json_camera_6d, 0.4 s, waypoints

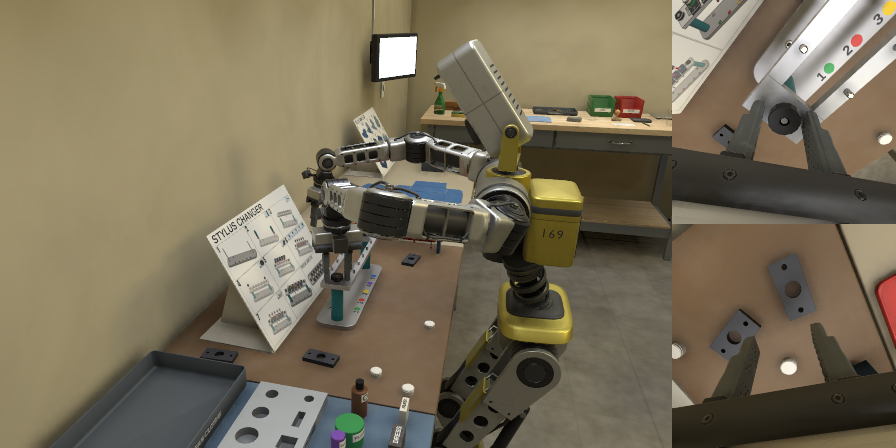R -55 -12 1811, -12 90 41, 54 -29 79, 52. L 3 124 1320, 0 94 35, 98 -8 20, 39. Base. Camera 707, 0 -94 -35
{"right": {"position": [-0.055, -0.012, 1.811], "rotation": [-0.834, -0.317, 0.452, 0.539, -0.289, 0.791], "gripper": 0.052}, "left": {"position": [0.003, 0.124, 1.320], "rotation": [-0.216, -0.341, 0.915, 0.976, -0.078, 0.202], "gripper": 0.039}, "base": [0.000, 0.000, 0.000]}

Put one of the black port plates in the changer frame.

{"right": {"position": [-0.082, -0.001, 1.854], "rotation": [-0.907, -0.298, 0.298, 0.389, -0.319, 0.864], "gripper": 0.052}, "left": {"position": [0.003, 0.124, 1.320], "rotation": [-0.904, -0.152, 0.401, 0.428, -0.315, 0.847], "gripper": 0.039}, "base": [0.000, 0.000, 0.000]}
